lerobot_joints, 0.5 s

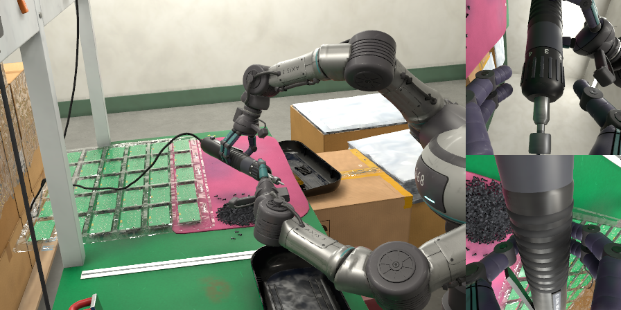R joints 139 -22 -43 91 -116 57 103, 425 -236 164, 39 3 -92, 82 44 37, 28, tips 0 -20 95, 8 20 96, -8 20 96. L joints 66 8 115 69 142 40 -76, 386 -140 162, -5 -100 5, 3 5 100, 45, tips 0 28 96, 8 -28 97, -8 -28 97. Torso joints 213. Camera 534 869 609, -9 -93 -37, -99 12 -6
{"right_j1.pos": 138.6, "right_j2.pos": -22.2, "right_j3.pos": -42.8, "right_j4.pos": 91.4, "right_j5.pos": -116.2, "right_j6.pos": 57.3, "right_j7.pos": 102.8, "right_grip.pos": 34, "right_thumb_x.pos": 0.0, "right_thumb_y.pos": -19.6, "right_thumb_z.pos": 95.3, "right_index_x.pos": 7.6, "right_index_y.pos": 20.0, "right_index_z.pos": 96.2, "right_middle_x.pos": -7.6, "right_middle_y.pos": 20.4, "right_middle_z.pos": 96.4, "left_j1.pos": 66.1, "left_j2.pos": 7.9, "left_j3.pos": 115.3, "left_j4.pos": 69.1, "left_j5.pos": 142.4, "left_j6.pos": 40.2, "left_j7.pos": -76.2, "left_grip.pos": 54, "left_thumb_x.pos": 0.0, "left_thumb_y.pos": 28.3, "left_thumb_z.pos": 96.3, "left_index_x.pos": 7.6, "left_index_y.pos": -27.9, "left_index_z.pos": 96.6, "left_middle_x.pos": -7.6, "left_middle_y.pos": -27.9, "left_middle_z.pos": 96.6, "t1.pos": 212.5}

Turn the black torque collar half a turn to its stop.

{"right_j1.pos": 138.8, "right_j2.pos": -22.3, "right_j3.pos": -42.9, "right_j4.pos": 91.5, "right_j5.pos": -116.3, "right_j6.pos": 57.4, "right_j7.pos": 102.8, "right_grip.pos": 16, "right_thumb_x.pos": 0.0, "right_thumb_y.pos": 15.4, "right_thumb_z.pos": 70.8, "right_index_x.pos": 7.6, "right_index_y.pos": -11.2, "right_index_z.pos": 80.9, "right_middle_x.pos": -7.6, "right_middle_y.pos": -11.0, "right_middle_z.pos": 80.7, "left_j1.pos": 66.5, "left_j2.pos": 6.2, "left_j3.pos": 115.0, "left_j4.pos": 67.9, "left_j5.pos": 142.0, "left_j6.pos": 39.4, "left_j7.pos": -76.2, "left_grip.pos": 50, "left_thumb_x.pos": 0.0, "left_thumb_y.pos": 25.6, "left_thumb_z.pos": 96.3, "left_index_x.pos": 7.6, "left_index_y.pos": -25.0, "left_index_z.pos": 97.0, "left_middle_x.pos": -7.6, "left_middle_y.pos": -24.9, "left_middle_z.pos": 97.0, "t1.pos": 212.6}
